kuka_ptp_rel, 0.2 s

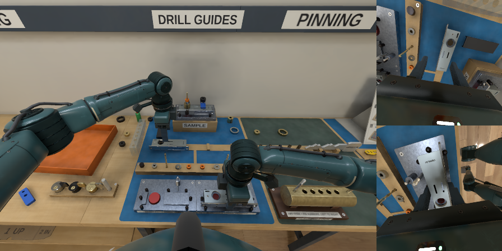R joints 60 42 -83 123 64 -91 -9, 334 -126 54, 1 1 -100, -100 2 -1, 44. L joints 77 17 -79 67 77 -91 -42, 557 87 118, -1 -1 -100, 100 -1 -1, 56. Torso joints 461. Base. Head 0 41. Camera 113 0 547, 75 0 -66, 0 -100 0

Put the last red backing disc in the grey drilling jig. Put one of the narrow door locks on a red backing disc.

R: PTP_REL {A1 0.00, A2 0.01, A3 -0.01, A4 0.05, A5 -0.02, A6 -0.01, A7 0.05}
R: GRIP(32.3)
L: PTP_REL {A1 -1.43, A2 -3.57, A3 -1.18, A4 -8.31, A5 -0.84, A6 3.51, A7 -4.28}
